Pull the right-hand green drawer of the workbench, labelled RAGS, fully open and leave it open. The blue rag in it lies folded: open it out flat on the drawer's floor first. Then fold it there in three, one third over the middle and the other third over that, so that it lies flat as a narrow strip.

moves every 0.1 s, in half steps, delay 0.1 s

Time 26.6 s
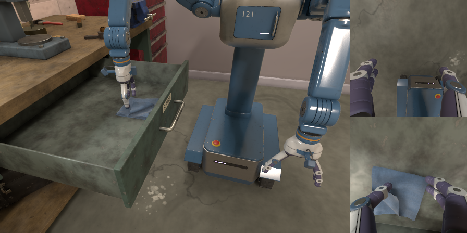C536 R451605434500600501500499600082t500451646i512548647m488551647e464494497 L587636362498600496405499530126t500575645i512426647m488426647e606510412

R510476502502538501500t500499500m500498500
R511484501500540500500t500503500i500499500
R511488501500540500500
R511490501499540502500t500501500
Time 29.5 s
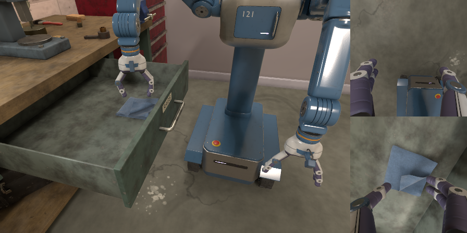C536 R461595426499600499599501515070t500456645i512543647m488543647e475483491 L587636362498600495405499530126t500575645i512426647m488426647e606510412

R492502514499462502500t500504500i500488500m500488500
R493502515499460502500t500505500i500488500m500488500
R492504516500460500500t500511500i500488500m500488500
R492504516500460500500t500512500i500488500m500488500
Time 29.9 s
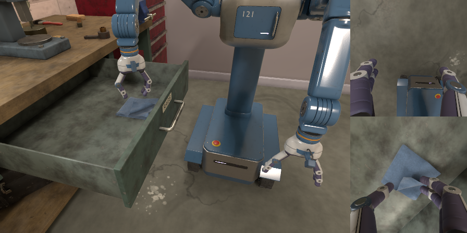C536 R460596428499600499589501545048t500463645i512528647m488528647e472485493 L587636362498600495405499530126t500575645i512426647m488426647e606510412

R492504516500462500500t500512500i500488500m500488500
R493502515499462502500t500512500i500495500m500494500
R492502516499460502500t500512500i500494500m500494500
R492502516499460502500t500503499i500496499m500496499
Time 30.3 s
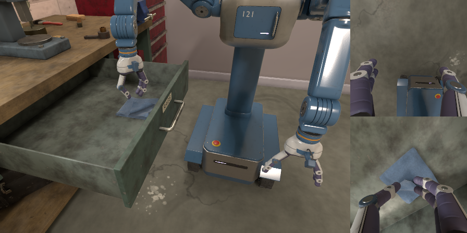C536 R458597429499600498576502565024t500477645i512518647m488518647e470486495 L587636362498600495405499530126t500575645i512426647m488426647e606510412

R492502516500462500500t500512495i500486496m500487496
R492502516500460500500t500504499i500497499m500497499
R492502516500462500500t500512496i500493497m500492497
R495502515499462502500t500497502i500503501m500503501
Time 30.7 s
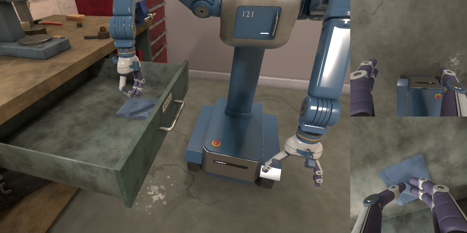C536 R457599431500600497551502586005t500487643i512510645m488510645e468488499 L587636362498600495405499530126t500575645i512426647m488426647e606510412

R495502515497460501500t500504499i500497499m500497499
R492502516498460499500t500495503i500506502m500506502
R492502516500462500500
R492504516499462502500i500505502m500505502
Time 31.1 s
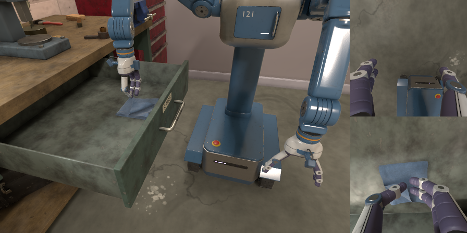C536 R456599432501600496528504596007t500487644i512511645m488511645e466490501 L587636362498600495405499530126t500575645i512426647m488426647e606510412

R494504517499460502500
R494502517500460500500
R494502517500462500500
R494502517500460500500
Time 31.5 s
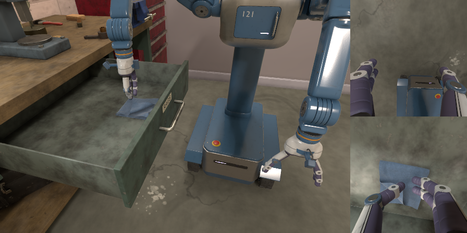C536 R454601434501600496496504600013t500484645i512515646m488514647e464492504 L587636362498600495405499530126t500575645i512426647m488426647e606510412

R493502519500460500500
R492502518499460502500
R492504516497462501500
R494508517498460499500
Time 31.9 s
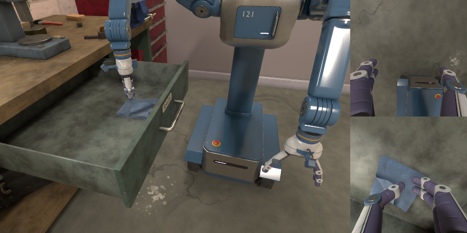C536 R453602435502600495471505596013t500484645i512515647m488515647e462494505 L587636362498600495405499530126t500575645i512426647m488426647e606510412

R494512517500464500500
R496516518500470500500
R498522514500478500500
R499526513
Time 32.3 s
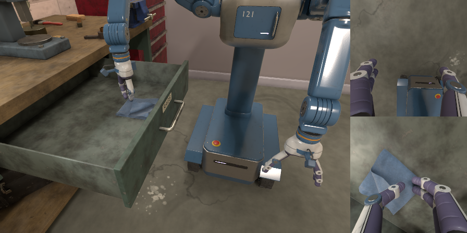C536 R451606436503600495448506585013t500484645i512515647m488515647e461497506 L587636362498600495405499530126t500575645i512426647m488426647e606510412

R501522512
hold
hold
hold
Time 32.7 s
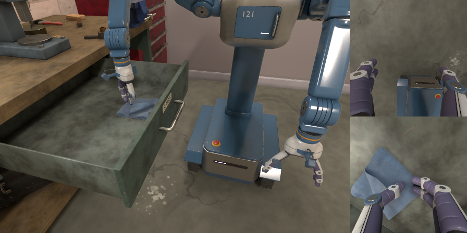C536 R451609436503600495447506584013t500484645i512514646m488514646e461498504 L587636362498600495405499530126t500575645i512426647m488426647e606510412

R503500508t500494500i500508500m500508500
R506500505t500482500i500522500m500523500
R508500502t500471500i500538499m500539499
R506498501502500501500t500462500i500551495m500553496
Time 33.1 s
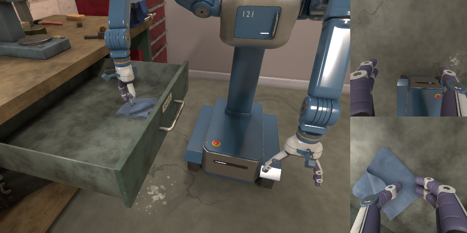C536 R452609436503600496447505584033t500474645i512527646m488523645e461497503 L587636362498600495405499530126t500575645i512426647m488426647e606510412

R506500501t500457499i500539498m500563490
R505502503t500470500i500525500m500555485
R508498502t500485500i500510502m500536484
R508496502t500492499m500504500
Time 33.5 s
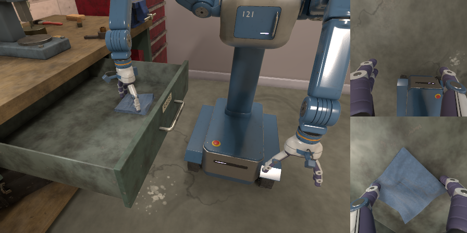C536 R453609434503600496447505584126t500428646i512574645m488593636e463496499 L587636362498600495405499530126t500575645i512426647m488426647e606510412

R508496502t500495498m500481512
R506498501t500498499m500476514
R506498501502500501500t500501500i500498501m500483509
R506498501
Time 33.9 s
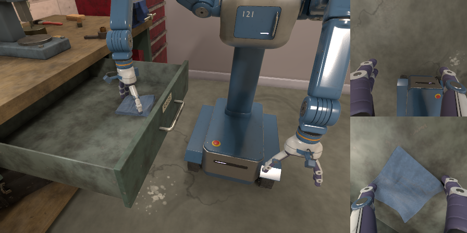C536 R454609432503600496446505584126t500423645i512576646m488580644e464494496 L587636362498600495405499530126t500575645i512426647m488426647e606510412

R506496501i500497501
R506496501i500497501m500498501
R506498501500502500500
R506498501i500499500
